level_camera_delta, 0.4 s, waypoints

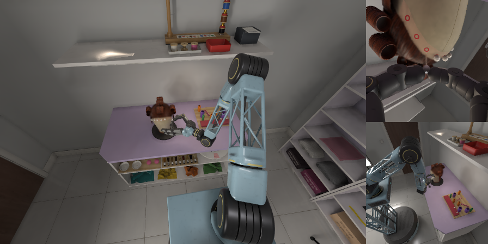R -71 714 655, -84 -3 54, -52 33 -79, 4, tips 0 -15 158, 30 95 176, 0 12 161, -30 98 176. Base. Camera 938, 0 74 67, 100 0 0

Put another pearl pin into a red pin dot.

R494502506500500500497t500507496i500500500m500490494r500500500 B500500500
